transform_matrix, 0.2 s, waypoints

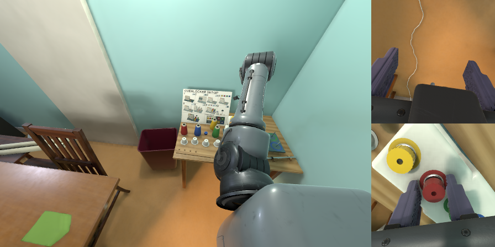R -190 -785 201, 0 0 -100, -57 -82 0, 37. L 463 -7 9, 0 0 -100, 0 -100 0, 94. Base. Head -86 44. Camera 166 -82 799, 5 -72 -69, -100 -7 0
right matrix: 0.820 -0.573 -0.003 -0.190 -0.573 -0.820 -0.003 -0.785 -0.001 0.004 -1.000 0.201; gripper: 0.037
left matrix: 1.000 0.000 0.000 0.463 0.000 -1.000 0.000 -0.007 0.000 0.000 -1.000 0.009; gripper: 0.094
base: 0.000 0.000 0.000
head: -1.501 0.765

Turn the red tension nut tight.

right matrix: 0.989 -0.147 -0.002 -0.190 -0.147 -0.989 -0.004 -0.786 -0.001 0.004 -1.000 0.201
base: 0.000 -0.001 0.000
